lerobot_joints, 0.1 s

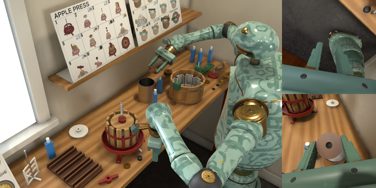R joints 94 77 -99 105 -52 37 -82, 523 -279 202, 49 73 -48, 87 -46 20, 49. L joints 82 71 -68 127 -132 123 13, 373 311 181, 1 0 -100, 0 -100 0, 28. Torso joints 346. Base. Camera 225 1094 1057, 21 -78 -59, -96 -26 1
{"right_j1.pos": 94.4, "right_j2.pos": 77.1, "right_j3.pos": -99.1, "right_j4.pos": 105.3, "right_j5.pos": -52.2, "right_j6.pos": 36.5, "right_j7.pos": -82.4, "right_grip.pos": 45, "left_j1.pos": 81.8, "left_j2.pos": 71.0, "left_j3.pos": -68.5, "left_j4.pos": 127.2, "left_j5.pos": -132.1, "left_j6.pos": 122.7, "left_j7.pos": 12.9, "left_grip.pos": 25, "t1.pos": 346.1, "forward.pos": 0.0, "left.pos": 0.0, "turn_left.pos": 0.0}

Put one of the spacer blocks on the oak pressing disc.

{"right_j1.pos": 100.7, "right_j2.pos": 70.6, "right_j3.pos": -101.8, "right_j4.pos": 108.6, "right_j5.pos": -64.5, "right_j6.pos": 35.3, "right_j7.pos": -64.1, "right_grip.pos": 36, "left_j1.pos": 81.8, "left_j2.pos": 71.0, "left_j3.pos": -68.5, "left_j4.pos": 127.2, "left_j5.pos": -132.0, "left_j6.pos": 122.7, "left_j7.pos": 12.9, "left_grip.pos": 25, "t1.pos": 346.3, "forward.pos": 0.0, "left.pos": -0.1, "turn_left.pos": 0.0}
